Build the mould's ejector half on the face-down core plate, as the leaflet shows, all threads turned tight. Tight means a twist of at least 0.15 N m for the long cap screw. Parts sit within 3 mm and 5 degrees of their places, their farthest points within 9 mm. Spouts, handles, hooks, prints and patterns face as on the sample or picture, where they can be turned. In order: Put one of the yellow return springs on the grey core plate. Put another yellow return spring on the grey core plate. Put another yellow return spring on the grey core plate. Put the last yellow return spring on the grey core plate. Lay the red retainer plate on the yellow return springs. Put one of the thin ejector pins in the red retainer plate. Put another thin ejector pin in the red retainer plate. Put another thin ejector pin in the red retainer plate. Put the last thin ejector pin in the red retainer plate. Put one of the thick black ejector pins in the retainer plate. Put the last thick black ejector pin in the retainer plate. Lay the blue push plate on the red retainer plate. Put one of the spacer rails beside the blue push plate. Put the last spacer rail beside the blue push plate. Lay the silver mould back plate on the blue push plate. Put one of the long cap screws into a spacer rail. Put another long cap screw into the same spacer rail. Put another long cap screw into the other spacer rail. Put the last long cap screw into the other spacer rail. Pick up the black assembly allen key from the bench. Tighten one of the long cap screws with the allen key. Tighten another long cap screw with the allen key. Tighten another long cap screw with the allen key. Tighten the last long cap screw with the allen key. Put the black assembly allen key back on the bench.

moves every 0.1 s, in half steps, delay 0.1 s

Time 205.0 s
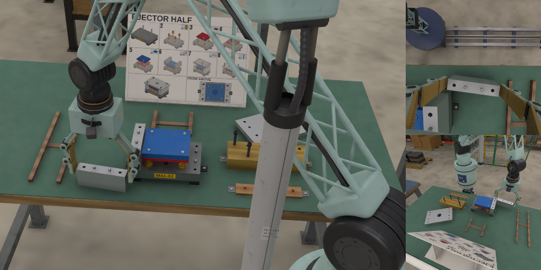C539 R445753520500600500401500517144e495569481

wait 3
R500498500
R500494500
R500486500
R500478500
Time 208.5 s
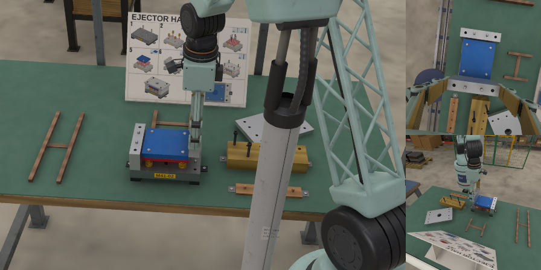C539 R510728541499600500503500600139e543545485

R502524499
R500506500
R500502500500502500500
hold
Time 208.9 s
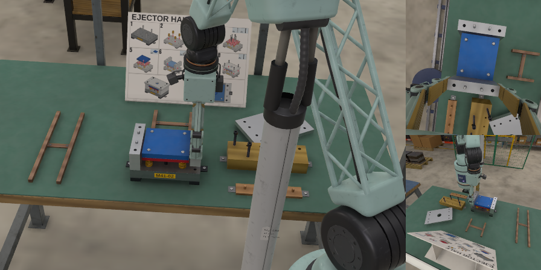C539 R510735541500600500503500600140e540548490

R500496500500500500500
hold
hold
hold
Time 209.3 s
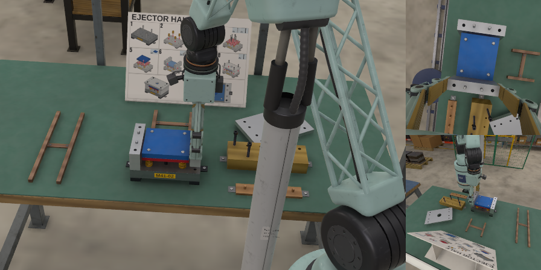C539 R510735541500600500504500600140e540548490

R500510500
R501522502
R501528502
R500520500
R499514498
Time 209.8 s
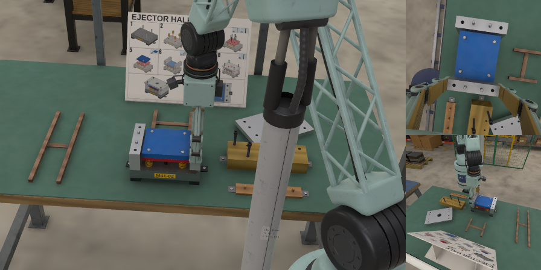C539 R510740541500600499504501600140e538551494

R500514500
R500516500
R500518500
R500518500
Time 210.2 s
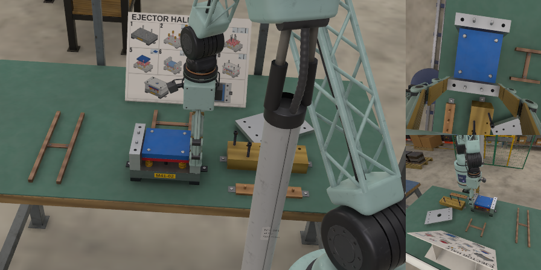C539 R510742541500600500504500600140e537552495

R500520500
R500520500
hold
R500508500
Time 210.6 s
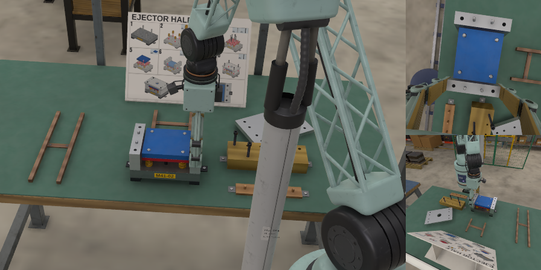C539 R510743541500600499504501600140e537553496

R500500500
R500496500
R500492500
R500490500
hold
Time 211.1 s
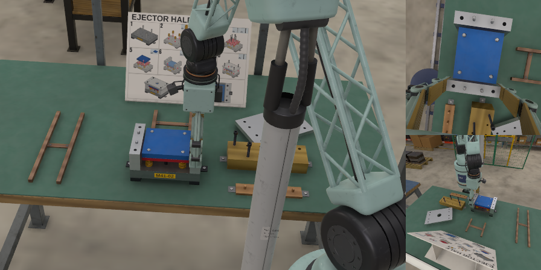C539 R510743541500600500504500600139e537553496

hold
R500496500
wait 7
R500500500500500500516
R500496500
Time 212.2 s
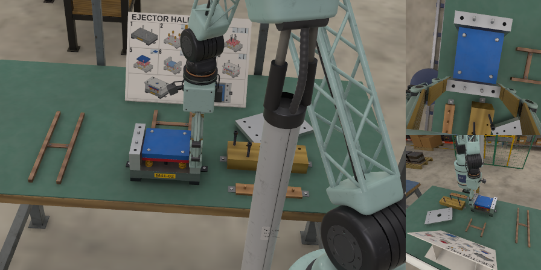C539 R510743541500600500504500600140e537553496

hold
R500496500
hold
hold
